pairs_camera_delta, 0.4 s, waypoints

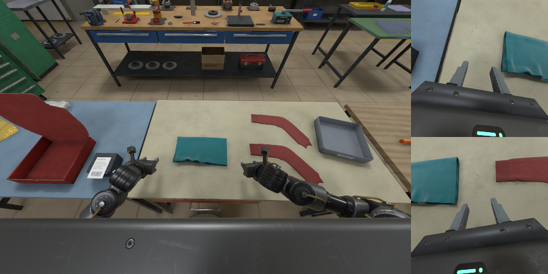R 208 129 674, -7 -4 100, 99 -10 7, 50. L -267 111 688, 3 -15 99, 100 5 -2, 50. Base. Head 0 55. Camera 1562, 0 -57 -82

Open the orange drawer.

R: position x=+0 y=+3 z=-5 rotation rx=+0.4 ry=+0.0 rz=+0.0 | L: position x=+0 y=+3 z=-5 rotation rx=+0.4 ry=+0.0 rz=+0.0 | base forward=-93 left=+0 turn_left=-0.1
